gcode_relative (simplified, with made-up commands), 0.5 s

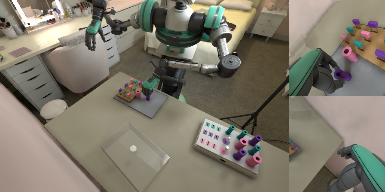R 382 -404 306, 0 0 -100, 100 0 0, 96, tips 15 -12 123, 21 106 124, 4 106 125, -13 107 122, -28 104 102. L 436 -46 67, -1 1 -100, -86 52 2, 12, tips 15 -26 124, 15 -63 125, 6 -44 73, -10 -40 64, -22 -39 58. Base. Camera 1023 209 719, -62 -30 -73, -42 91 -2

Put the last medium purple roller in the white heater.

T2 G91 G1 X9.4 Y33.2 Z32.7 A0.0 B0.0 C3.8 S0.0
T2 M100 (thumb) 0.2 -3.4 -1.2
T2 M100 (index) 0.5 2.7 -0.7
T2 M100 (middle) 0.1 -0.3 -4.4
T2 M100 (ring) 0.1 0.1 -4.1
T2 M100 (little) 0.3 -0.7 -2.5
